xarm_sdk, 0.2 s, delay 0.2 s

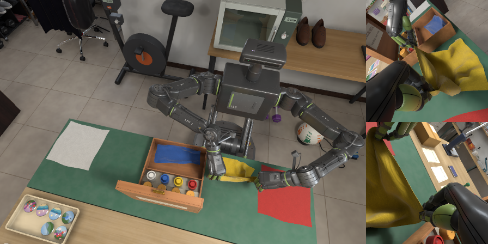R 489 -79 875, 14 -8 -99, 82 58 7, 0, tips 19 49 124, 23 57 127, 7 49 126, -13 47 122, -27 49 109. L 472 127 870, 2 -9 -100, -9 99 -10, 0, tips 14 -49 122, 23 -52 126, 3 -46 124, -12 -47 122, -28 -48 110. Base. Camera 862 -153 1864, -53 -12 -84, -24 97 1
right.set_servo_cartesian([489.0, -79.5, 875.3, 176.0, 8.4, 124.6])
right.set_gripper_position(0)
right.move_thumb(18.7, 48.8, 124.2)
right.move_index(23.2, 57.3, 127.4)
right.move_middle(7.3, 49.2, 126.0)
right.move_ring(-12.8, 47.3, 121.7)
right.move_little(-27.2, 48.9, 109.4)
left.set_servo_cartesian([472.1, 127.2, 869.7, -174.5, 0.5, -174.5])
left.set_gripper_position(0)
left.move_thumb(13.6, -49.3, 121.9)
left.move_index(23.0, -51.7, 126.1)
left.move_middle(3.1, -45.7, 124.5)
left.move_ring(-12.2, -46.5, 122.0)
left.move_little(-27.7, -48.5, 109.6)
base.move(0.0, 0.0, 0.0)

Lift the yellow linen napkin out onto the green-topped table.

right.set_servo_cartesian([517.2, -80.6, 852.9, 177.0, 11.1, 125.8])
right.set_gripper_position(4)
right.move_thumb(19.8, 81.2, 106.4)
right.move_index(19.1, 32.6, 116.9)
right.move_middle(4.7, 37.9, 119.9)
right.move_ring(-12.8, 48.1, 121.7)
right.move_little(-27.5, 49.2, 109.4)
left.set_servo_cartesian([498.4, 131.0, 847.7, -174.6, 0.7, -176.5])
left.move_thumb(19.4, -74.3, 107.6)
left.move_index(18.2, -29.0, 116.2)
left.move_middle(5.5, -37.9, 120.3)
left.move_ring(-12.2, -47.3, 121.9)
left.move_little(-27.6, -48.4, 109.6)
base.move(0.0, 0.1, 0.0)
